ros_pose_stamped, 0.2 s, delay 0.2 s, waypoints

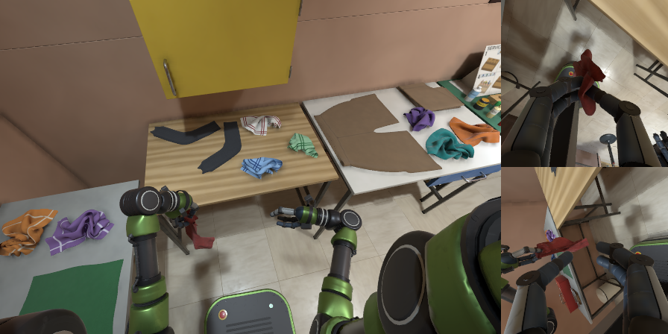R 397 -158 915, 30 76 -57, -21 -53 -82, 34, tips 0 -26 145, 12 25 147, -12 25 147. L 423 164 958, 0 0 -100, 51 -86 0, 0, tips 0 8 143, 12 -8 145, -12 -9 145. Base. Head -9 54. Camera 104 -11 1678, 57 -9 -81, -15 -99 0
right_pose: {position: {x: 0.3968, y: -0.1579, z: 0.9153}, orientation: {x: -0.871, y: 0.165, z: -0.086, w: 0.454}}
right_gripper: {position: 0.0340}
right_thumb: {thumb_x: 0.0000, thumb_y: -0.0259, thumb_z: 0.1455}
right_index: {index_x: 0.0115, index_y: 0.0252, index_z: 0.1467}
right_middle: {middle_x: -0.0115, middle_y: 0.0252, middle_z: 0.1467}
left_pose: {position: {x: 0.4231, y: 0.1644, z: 0.9575}, orientation: {x: 0.965, y: 0.262, z: -0.002, w: 0.002}}
left_gripper: {position: 0.0000}
left_thumb: {thumb_x: 0.0000, thumb_y: 0.0082, thumb_z: 0.1430}
left_index: {index_x: 0.0115, index_y: -0.0082, index_z: 0.1450}
left_middle: {middle_x: -0.0115, middle_y: -0.0086, middle_z: 0.1453}
base: {forward: 0.0000, left: 0.0000, turn_left: 0.000}
head: {pan: -0.152, tilt: 0.951}

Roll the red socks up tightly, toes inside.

right_pose: {position: {x: 0.3969, y: -0.1578, z: 0.9165}, orientation: {x: -0.871, y: 0.159, z: -0.082, w: 0.458}}
right_gripper: {position: 0.0342}
right_thumb: {thumb_x: 0.0000, thumb_y: -0.0261, thumb_z: 0.1451}
right_index: {index_x: 0.0115, index_y: 0.0254, index_z: 0.1466}
right_middle: {middle_x: -0.0115, middle_y: 0.0255, middle_z: 0.1463}
left_pose: {position: {x: 0.4271, y: 0.1487, z: 0.9667}, orientation: {x: 0.966, y: 0.259, z: -0.002, w: 0.001}}
left_thumb: {thumb_x: 0.0000, thumb_y: -0.0027, thumb_z: 0.1380}
left_index: {index_x: 0.0115, index_y: -0.0007, index_z: 0.1417}
left_middle: {middle_x: -0.0115, middle_y: 0.0013, middle_z: 0.1412}
base: {forward: -0.0003, left: 0.0000, turn_left: 0.000}
head: {pan: -0.152, tilt: 0.949}
